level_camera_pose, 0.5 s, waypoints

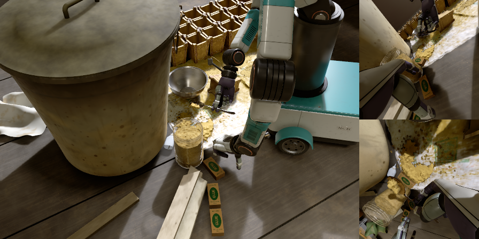R 96 1054 1059, -32 9 -94, -5 99 12, 0, tips 15 41 121, 24 54 120, 6 55 122, -8 29 64, -17 31 56. L 126 1087 840, 0 100 0, 61 0 -80, 93, tips 15 10 122, 24 -103 119, 7 -105 122, -9 -31 78, -18 -32 70. Camera 1204, -3 72 69, 100 4 0
R524764515468509406495599512000t500500500i500500500m500500500r500500500l500500500 L532772460500600500561500420093t500500500i500500500m500500500r500500500l500500500

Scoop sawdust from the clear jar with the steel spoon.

R522749495478513403503599512000t501510496i498494498m500496498r500500499l501500501 Li500499500r500500499
